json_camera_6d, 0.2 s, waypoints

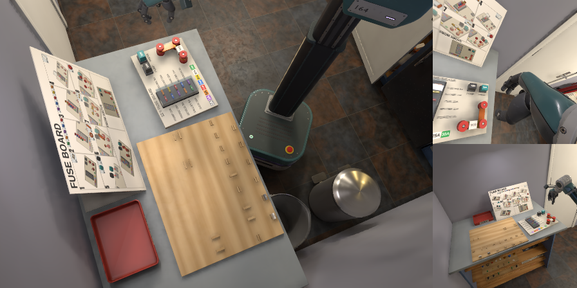R -177 -386 1004, -8 31 95, -100 -1 -8, 45, tips 15 16 124, 24 77 126, 6 77 125, -10 41 66, -22 39 60. Base. Camera 1045, 8 -31 -95
{"arm": {"position": [-0.177, -0.386, 1.004], "rotation": [0.019, 0.952, -0.306, -0.997, -0.006, -0.082], "gripper": 0.045, "thumb": [0.015, 0.016, 0.124], "index": [0.024, 0.077, 0.126], "middle": [0.006, 0.077, 0.125], "ring": [-0.010, 0.041, 0.066], "little": [-0.022, 0.039, 0.060]}, "base": [0.000, 0.000, 0.000]}

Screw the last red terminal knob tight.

{"arm": {"position": [-0.162, -0.390, 0.995], "rotation": [0.180, 0.941, -0.288, -0.980, 0.148, -0.130], "gripper": 0.045, "thumb": [0.014, 0.016, 0.124], "index": [0.024, 0.077, 0.125], "middle": [0.006, 0.077, 0.125], "ring": [-0.010, 0.041, 0.066], "little": [-0.021, 0.039, 0.060]}, "base": [0.000, 0.000, 0.000]}
